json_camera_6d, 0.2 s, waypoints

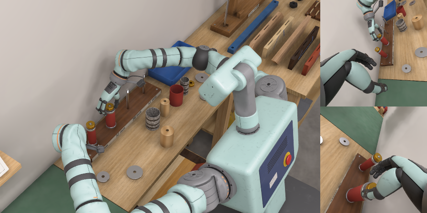R -183 12 1667, -3 69 73, -76 46 -46, 38, tips 11 12 104, 18 62 105, 3 63 105. L -236 135 1379, -3 69 72, 9 72 -69, 49, tips 12 -9 105, 18 -70 106, 3 -70 105. Base. Camera 1350, 3 -69 -72
{"right": {"position": [-0.183, 0.012, 1.667], "rotation": [0.648, 0.568, -0.507, -0.761, 0.455, -0.463], "gripper": 0.038, "thumb": [0.011, 0.012, 0.104], "index": [0.018, 0.062, 0.105], "middle": [0.003, 0.063, 0.105]}, "left": {"position": [-0.236, 0.135, 1.379], "rotation": [0.995, -0.048, 0.083, 0.093, 0.718, -0.690], "gripper": 0.049, "thumb": [0.012, -0.009, 0.105], "index": [0.018, -0.070, 0.106], "middle": [0.003, -0.070, 0.105]}, "base": [0.000, 0.000, 0.000]}

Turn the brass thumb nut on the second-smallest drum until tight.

{"right": {"position": [-0.158, 0.008, 1.673], "rotation": [0.648, 0.566, -0.510, -0.761, 0.457, -0.461], "gripper": 0.033, "thumb": [0.015, 0.018, 0.104], "index": [0.018, 0.063, 0.105], "middle": [0.003, 0.062, 0.104]}, "left": {"position": [-0.237, 0.137, 1.378], "rotation": [0.995, -0.048, 0.084, 0.093, 0.718, -0.690], "gripper": 0.049, "thumb": [0.013, -0.008, 0.105], "index": [0.018, -0.071, 0.106], "middle": [0.003, -0.071, 0.105]}, "base": [0.000, 0.000, 0.001]}
